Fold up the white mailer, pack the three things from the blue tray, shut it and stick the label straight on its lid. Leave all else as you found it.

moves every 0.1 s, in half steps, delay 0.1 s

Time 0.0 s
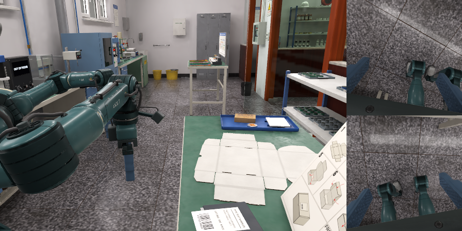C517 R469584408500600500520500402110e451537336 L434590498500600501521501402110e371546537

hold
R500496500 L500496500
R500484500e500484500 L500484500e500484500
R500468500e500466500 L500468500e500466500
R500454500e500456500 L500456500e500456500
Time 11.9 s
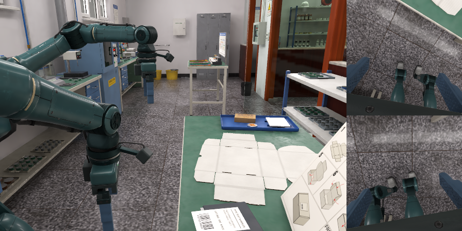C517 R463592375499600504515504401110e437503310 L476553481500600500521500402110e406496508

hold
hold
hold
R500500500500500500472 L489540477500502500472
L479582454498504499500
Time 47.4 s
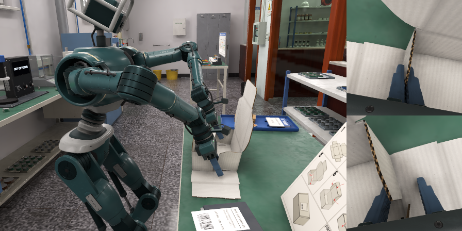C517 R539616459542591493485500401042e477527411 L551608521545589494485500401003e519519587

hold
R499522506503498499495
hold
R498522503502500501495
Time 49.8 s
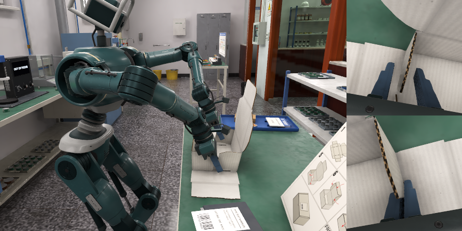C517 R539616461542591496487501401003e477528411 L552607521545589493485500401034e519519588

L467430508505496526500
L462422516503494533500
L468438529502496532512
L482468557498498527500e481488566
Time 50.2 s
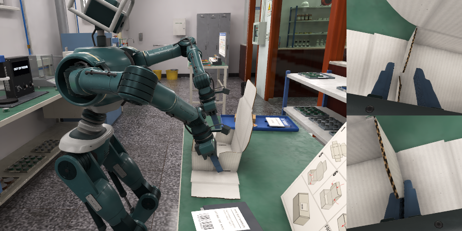C517 R539616461542591496487502401003e477528411 L546595523531595496488499401034e516512592

L495496581492500521500e474504588
L503510594490502517500
L505514595490502517500
L502514595491502518500
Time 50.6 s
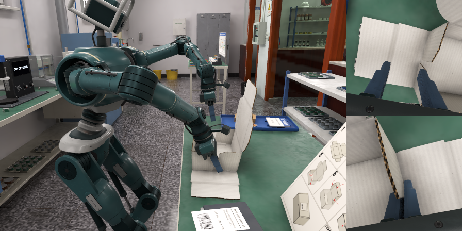C517 R539616461542591496487501401003e477528411 L544592539515598491489492401046e511512610

L503514594491500518500
L503514594491500518500e456526567
L502512588491502515500e457516555
L501508555495502509500e473510533
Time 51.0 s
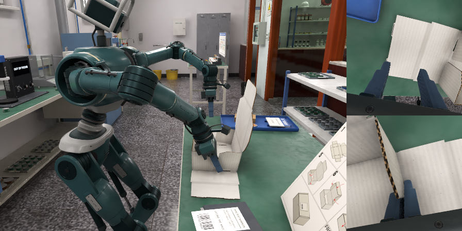C517 R539616461542591496487501401003e477528411 L544595563500598482490483402046e499520631

hold
L503500499502500501500
hold
L502500492503500499488
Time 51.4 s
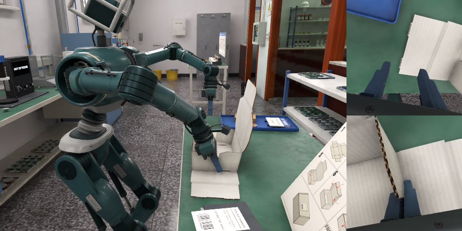C517 R539616461542591496487501401003e477528411 L544595567498598481489481402046e498520632

L505494461508500495500
L507488427511500490500
L508484411515500488500
L508482411516500486500
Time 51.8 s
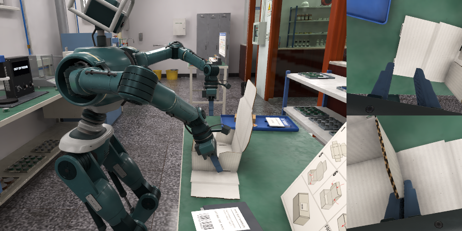C517 R539616461542591496487501401003e477528411 L544594560501599485489485402034e502518626

L509482409516500486500e543466411
L508484411513500487500e536466407
L502492409509500485500
L498502412503500483500
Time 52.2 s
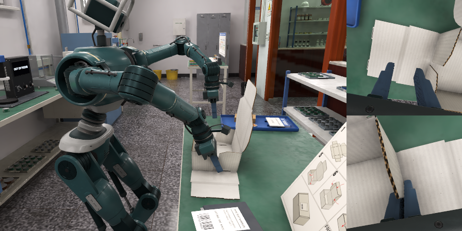C517 R539616461542591496487501401003e477527411 L546590540511599496488498401034e512511607

L503518422499500483500
L513536440498500485500
L529558464498500487500
L541568483499500490500e513532468
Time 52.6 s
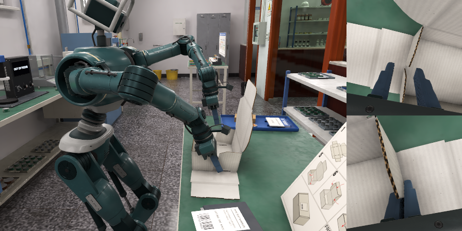C517 R539616461542591496487501401003e477528411 L547593524524597497488500401034e516512592

L529548494499500494500
hold
L503502499
L503502499500500500466
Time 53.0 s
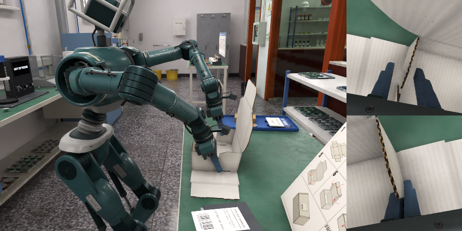C517 R539616461542591495487501401003e477528411 L552602522528596497488500401034e518516588

hold
hold
R499522490
hold
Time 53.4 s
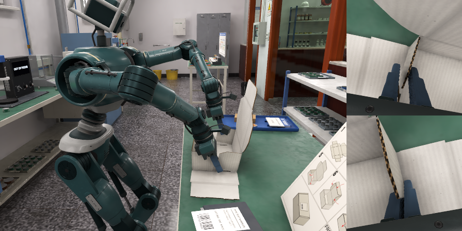C517 R539616461542591495487501401003e477528411 L552603522528596497488500401011e518516588

hold
hold
hold
R497522493498500499519 L504504509
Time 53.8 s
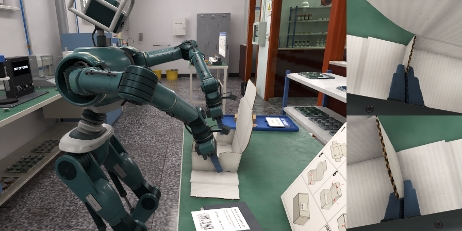C517 R539616461542591495487501401003e477528412 L552603520528596496486500401002e518517587

R496522495498496499500 L504506509501496498500
L499512509500496488500
R494522491497500501500 L496516510499494478500
L494522510500494474500
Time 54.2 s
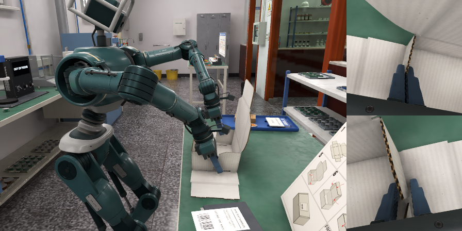C517 R539616462542591496489501401021e477527412 L551604521534594494486499401002e518516588

L496526510499496478500
R495522492 L499522509500496488500
hold
hold
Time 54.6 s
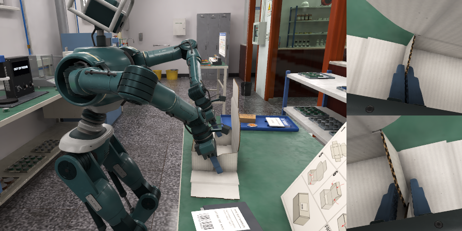C517 R539616461542591496489501401021e477527412 L549605521547588493486499401002e518516587

R497522493498500499479
hold
hold
R496522500500500500500
hold
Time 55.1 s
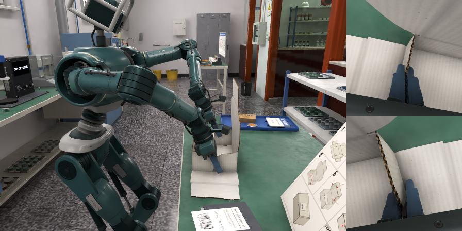C517 R538616460542591495489500401005e477527411 L549605521547588493487500401002e518516587

hold
hold
hold
hold
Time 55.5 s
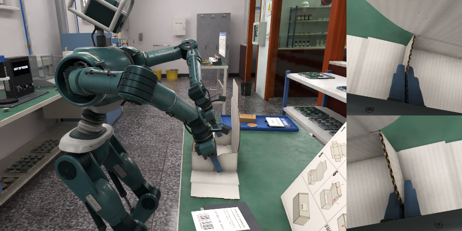C517 R539616461542591495489500401003e477527412 L549605521547588493486500401002e518516587

hold
L507506504502496501500
R496522495 L510498499502498501532
L510496499
L504498498499500502500
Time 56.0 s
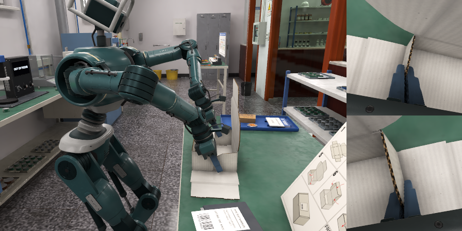C517 R539616461542591496489500401003e477527412 L550605521547588494487500401007e518516587

L501500498
hold
hold
L500496500501500503500
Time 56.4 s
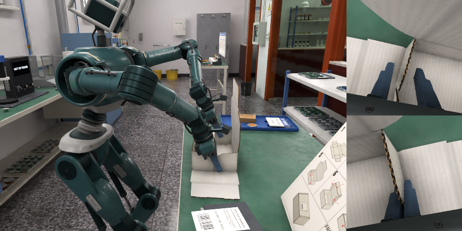C517 R539616461542591496489501401003e477527411 L550604521547588493486499401034e518516587

L491472504503498514500
L481444507504498528500e487458513
L477436514505500534500e485460524
L480446525503500533512
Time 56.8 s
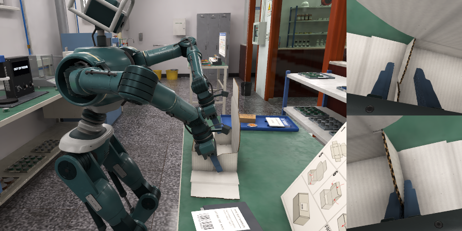C517 R539616461542591496489501401003e477527411 L548598522537593495487500401034e517511589

L489472552497500528500
L498496579494502522500
L503510594491502518500e473518594
L505514595491500518500
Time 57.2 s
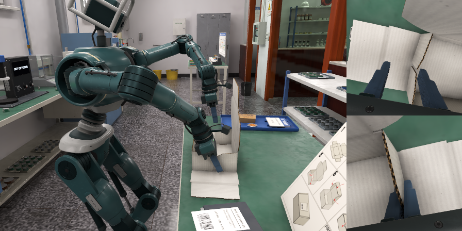C517 R539616461542591496489501401003e477527411 L545591533518598493487496401046e513510603

L505514595491500518500
L506514597490502517500
L506514597490502517500
L507512589492502516500e460520558
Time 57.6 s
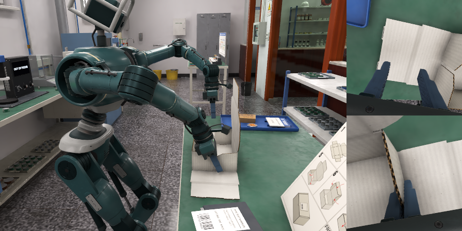C517 R539616461542591496489501401003e477527411 L546594554505599486487486402046e505516622

L504508554495502511500
L503502518
hold
hold
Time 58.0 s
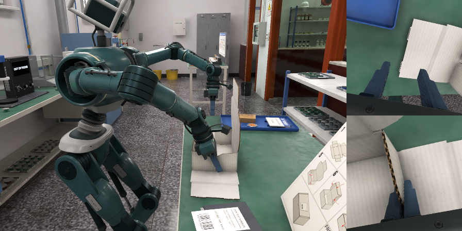C517 R539616461542591496489501401003e477527411 L546595567497598481487481403046e500520630

hold
hold
L502502497
hold
L502502497
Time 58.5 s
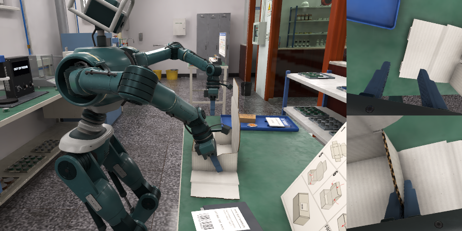C517 R539616461542591496489501401003e477527411 L546595567497598481488481403046e500520630

hold
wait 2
R497522493500500500500 L508532521494500501500
R497522493503500499500 L513560541488500500500
R496522495510500499500 L510566534490500501500
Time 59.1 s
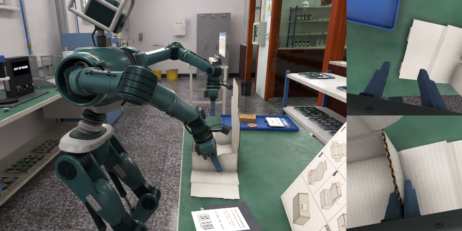C517 R539616461542591496489501401003e477527411 L547598568497598480488480403046e499521631

R496524495515500498500 L506552513493500500500
R498524496521502496500 L503546499
R497524498521502496500 L501544498497500501500e506510494
L501528498
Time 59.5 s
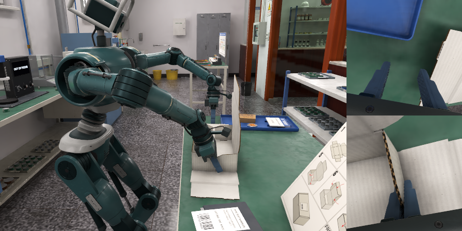C517 R539616461543590506489512401002e473529408 L548610573497597474488474404046e498528633

L503508499
hold
hold
R497524498503500499500
